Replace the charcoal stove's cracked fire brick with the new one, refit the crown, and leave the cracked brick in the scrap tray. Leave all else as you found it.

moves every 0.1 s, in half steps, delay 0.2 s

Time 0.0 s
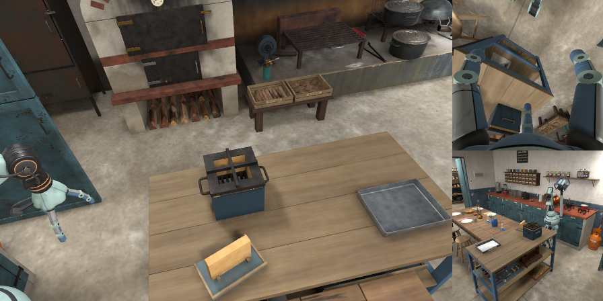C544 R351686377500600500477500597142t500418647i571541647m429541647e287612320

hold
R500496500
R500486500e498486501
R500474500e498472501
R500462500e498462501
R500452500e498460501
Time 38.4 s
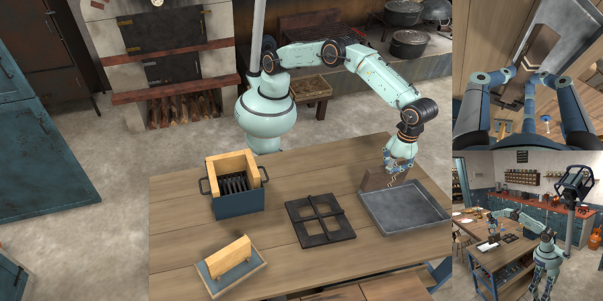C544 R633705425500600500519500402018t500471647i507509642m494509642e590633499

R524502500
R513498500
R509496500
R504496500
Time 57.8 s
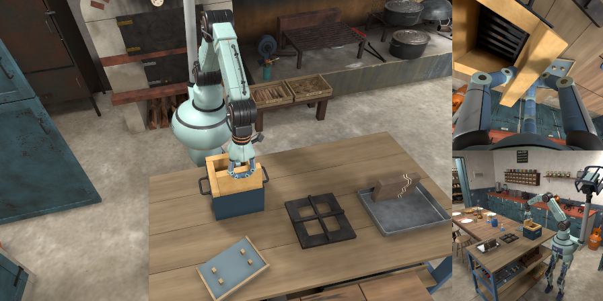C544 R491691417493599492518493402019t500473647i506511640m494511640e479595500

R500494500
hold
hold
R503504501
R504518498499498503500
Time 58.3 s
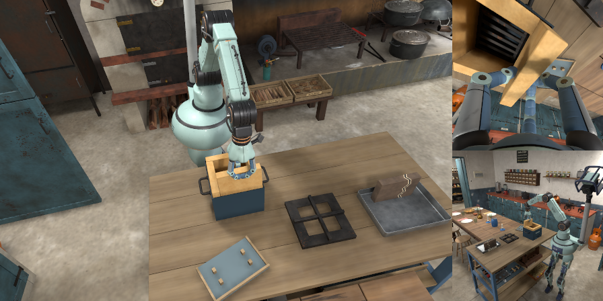C544 R491692417493599492518493402019t500473647i506511640m494511640e479595500

R505536497500498504500
R507546497500498504500
R505544497
R503538501498500501500
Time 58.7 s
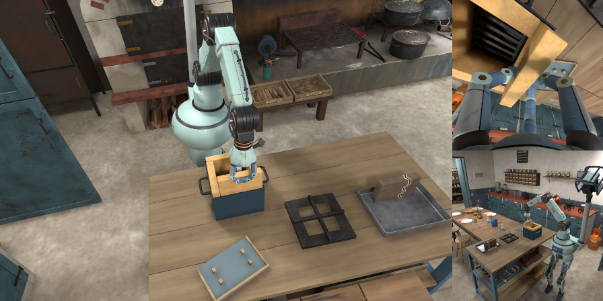C544 R492699416491599491520493402019t500473647i506511640m494511640e481598497

R499530503
R499524503500500500500
R500518500503500501500
R500514500504500500500
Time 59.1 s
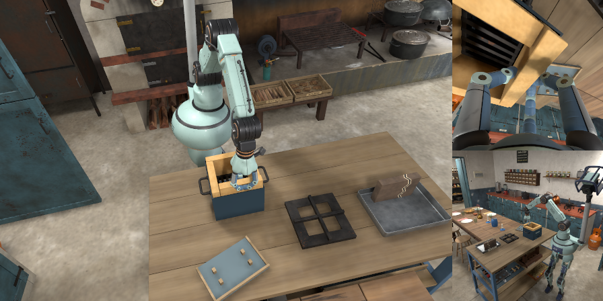C544 R492708416490599491520493402019t500473647i506511640m494511640e482601494

hold
R499500503
hold
hold
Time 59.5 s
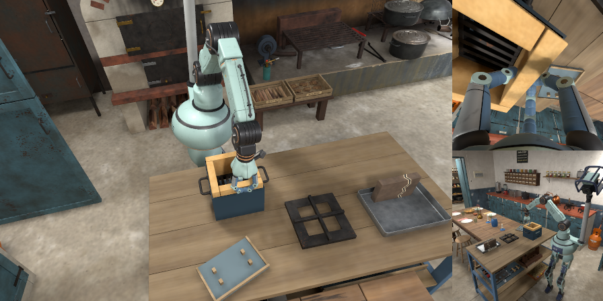C544 R492710416490599493520495402019t500473646i506511640m494511640e482602492

R501506502t500522490i489490491m511490491
R500506500t500508498i496496498m504496498
R500504500t500499500i501500500m499500500
Rt500496500i503501500m497501500
Rt500495500i504501501m496501501
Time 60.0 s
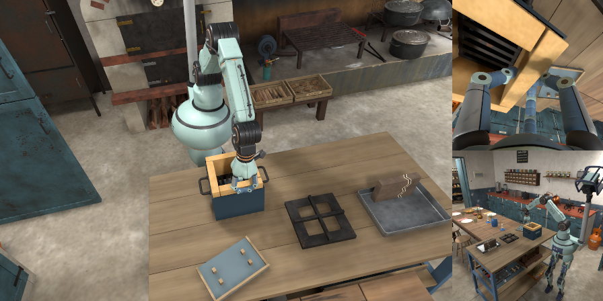C544 R492710416490599493520495402021t500472647i506512640m493512641e482602492

Rt500490500i518507504m482506504
Rt500493500i523509506m477509506
Rt500498500i525506505m474506505
Ri511500502m489501502
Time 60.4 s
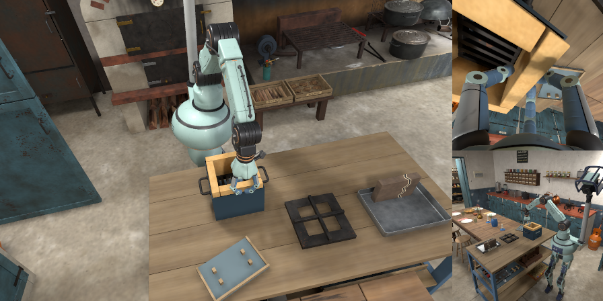C544 R492710416490599493520495402046t500463647i521518644m479518644e482602492

Ri502498501m498498501
Rm503498500
hold
Ri499499500
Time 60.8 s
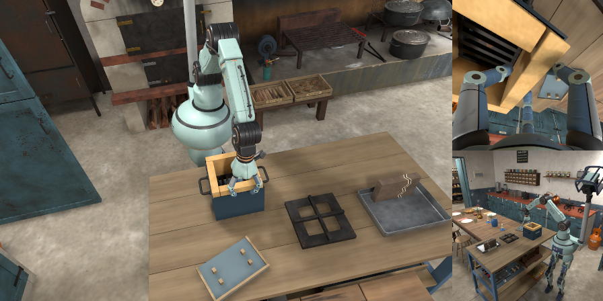C544 R492710416490599493520495402056t500464647i531518647m469518647e482602492

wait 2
R502488499t500503499i497498499m503498499
R502474499t500509498i490494497m510494497
R500452500t500504499i496498499m504498499
R505440502500498500500t500508498i490494497m510494497
